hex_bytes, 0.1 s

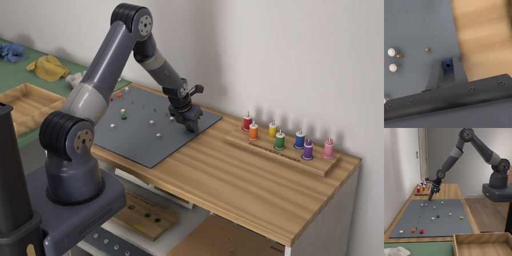R -24 985 1676, 23 91 34, 83 -1 -55, 22. Base. Camera 1009, -1 51 86, 100 3 0

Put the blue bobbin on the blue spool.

800800800800800800DAE800800800
